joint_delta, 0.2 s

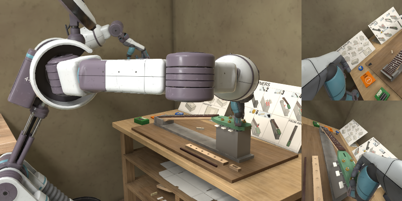R joints 127 63 -106 105 104 -42 -20, 729 -248 167, 4 4 -100, 58 81 6, 1, tips 24 43 133, 27 73 136, 9 55 93. L joints 115 97 -67 121 85 -73 26, 561 517 351, 0 0 -100, -100 0 0, 42, tips 22 -16 147, 21 -101 148, 9 -55 93. Torso joints 424. Base. Camera -19 -1274 566, 33 92 -23, 94 -35 -4

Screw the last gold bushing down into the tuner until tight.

R462484548451617437307499t500501500i500497500m500500500 L501500501500501500499500t499499500i500500500m500500499 B500500500
